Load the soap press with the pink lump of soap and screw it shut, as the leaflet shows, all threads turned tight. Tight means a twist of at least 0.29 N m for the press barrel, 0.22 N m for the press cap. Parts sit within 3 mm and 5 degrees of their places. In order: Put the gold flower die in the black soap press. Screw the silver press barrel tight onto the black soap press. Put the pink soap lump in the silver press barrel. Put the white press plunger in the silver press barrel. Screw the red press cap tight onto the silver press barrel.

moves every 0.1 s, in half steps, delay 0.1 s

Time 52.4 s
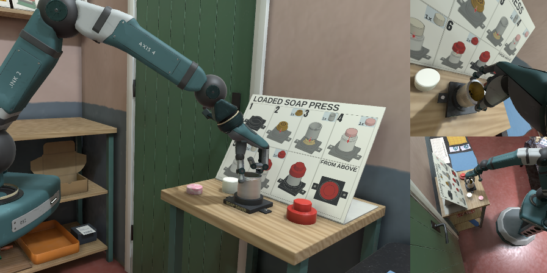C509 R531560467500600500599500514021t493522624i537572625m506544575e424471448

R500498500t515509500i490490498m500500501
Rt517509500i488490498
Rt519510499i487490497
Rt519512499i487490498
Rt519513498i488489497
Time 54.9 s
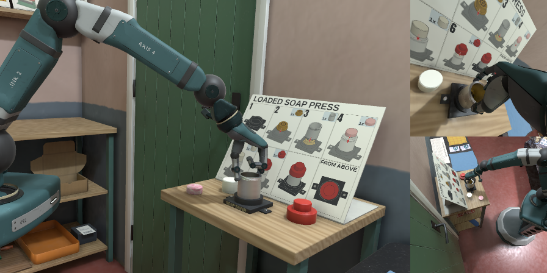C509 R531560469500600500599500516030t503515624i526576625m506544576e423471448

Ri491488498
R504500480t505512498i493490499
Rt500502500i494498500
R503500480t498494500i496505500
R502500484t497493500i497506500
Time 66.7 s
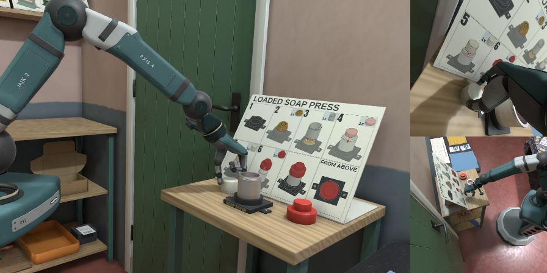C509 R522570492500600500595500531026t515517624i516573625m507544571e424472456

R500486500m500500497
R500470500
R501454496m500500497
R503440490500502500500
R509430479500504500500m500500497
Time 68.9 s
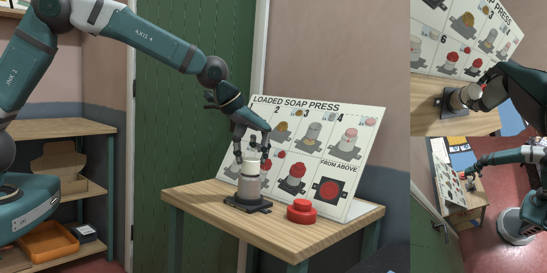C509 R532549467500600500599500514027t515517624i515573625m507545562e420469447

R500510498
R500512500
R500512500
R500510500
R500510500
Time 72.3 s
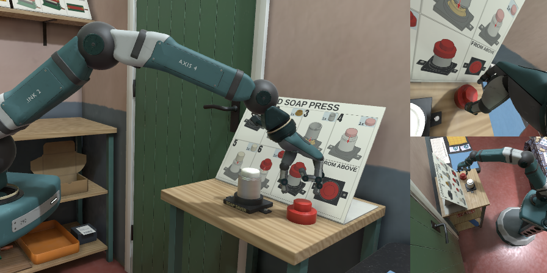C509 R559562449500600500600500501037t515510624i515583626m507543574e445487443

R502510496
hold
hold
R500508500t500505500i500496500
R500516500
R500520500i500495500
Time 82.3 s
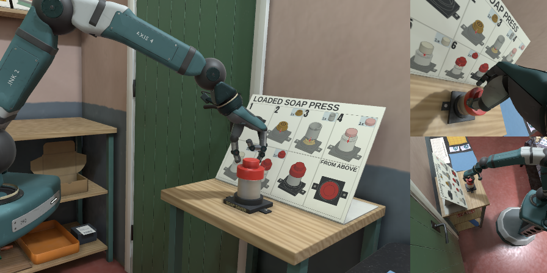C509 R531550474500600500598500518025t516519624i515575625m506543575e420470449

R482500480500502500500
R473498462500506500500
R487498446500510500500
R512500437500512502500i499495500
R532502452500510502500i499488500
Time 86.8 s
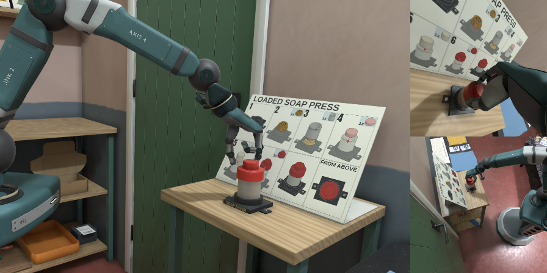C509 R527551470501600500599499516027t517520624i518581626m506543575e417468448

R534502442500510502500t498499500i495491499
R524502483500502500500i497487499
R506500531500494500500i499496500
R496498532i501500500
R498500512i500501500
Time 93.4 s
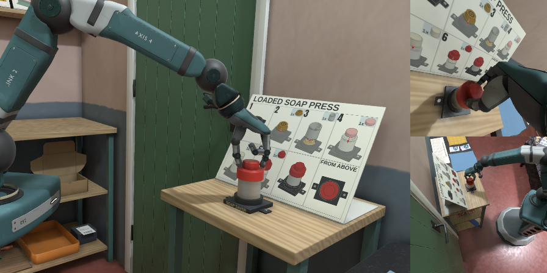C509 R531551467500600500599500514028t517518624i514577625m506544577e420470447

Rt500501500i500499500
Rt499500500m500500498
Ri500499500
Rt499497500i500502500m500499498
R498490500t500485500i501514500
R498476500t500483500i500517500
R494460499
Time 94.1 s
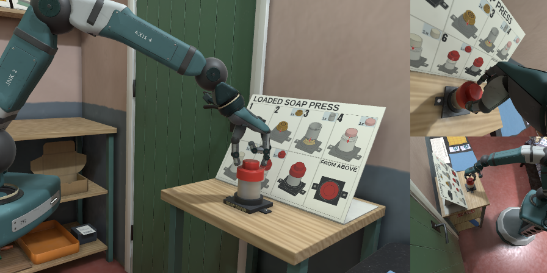C509 R531549467500600500599500514040t515509624i515585626m506543574e420469447

R486448498t500494500
R472444494
R459444493
R453452492
R455462492
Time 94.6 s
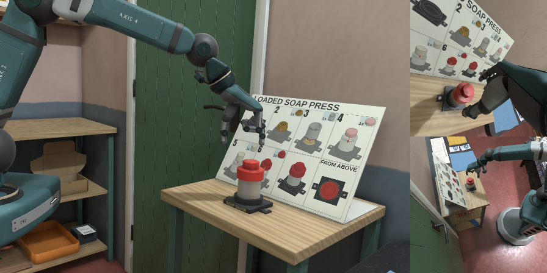C509 R524536466501600500599499514053t515500624i515593626m506543574e412466446

R465472493
R472478494
R482486498
hold
hold
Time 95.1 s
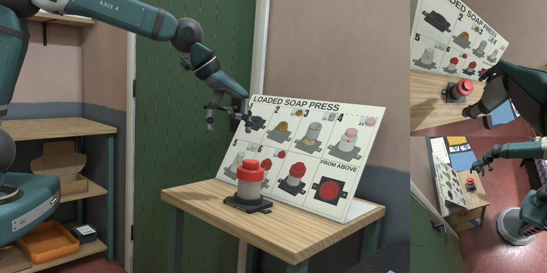C509 R516530465501600500599499514053t515500624i515593626m506543574e402463445

hold
hold
hold
hold
hold
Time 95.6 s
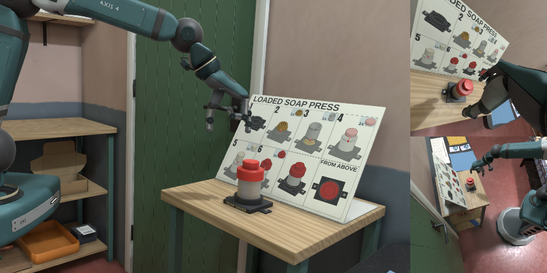C509 R517530465500600500599500514053t515500624i515593626m506543574e402463445

hold
hold
hold
hold
hold
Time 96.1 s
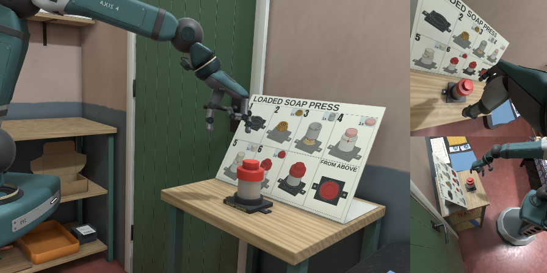C509 R517530465500600500599500514053t515500624i515593626m506543574e402463445

done
